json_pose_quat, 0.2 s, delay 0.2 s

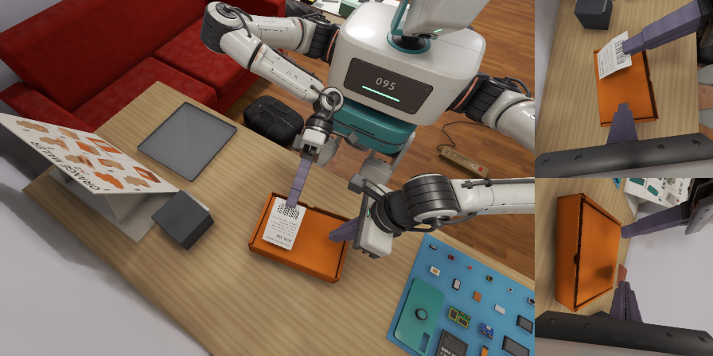R 507 -58 169, 90 15 -42, 41 9 91, 0. L 517 69 141, 12 -29 -95, -98 -18 -7, 0. Base. Camera 741 20 735, -40 -25 -88, -53 85 0
{"right": {"position": [0.507, -0.058, 0.169], "rotation": [0.352, 0.538, 0.647, 0.410], "gripper": 0.000}, "left": {"position": [0.517, 0.069, 0.141], "rotation": [0.071, 0.756, -0.635, 0.141], "gripper": 0.000}, "base": [0.000, 0.000, 0.000]}

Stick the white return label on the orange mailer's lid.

{"right": {"position": [0.501, -0.033, 0.163], "rotation": [0.369, 0.524, 0.629, 0.440]}, "left": {"position": [0.517, 0.069, 0.142], "rotation": [0.071, 0.756, -0.635, 0.142]}}
